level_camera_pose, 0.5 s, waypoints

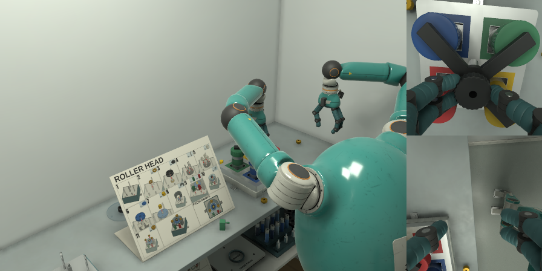R 469 736 1457, 2 100 -2, 64 -3 -77, 60, tips 0 -39 146, 12 38 147, -12 38 147. L 186 804 1478, 0 100 0, -68 0 73, 29, tips 0 23 145, 12 -23 146, -12 -24 146. Base. Camera 979, -2 46 89, 100 4 0
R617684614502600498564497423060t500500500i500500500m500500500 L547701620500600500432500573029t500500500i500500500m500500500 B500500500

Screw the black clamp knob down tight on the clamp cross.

L547701620500600501538499592015t500480492i500514495m500516495
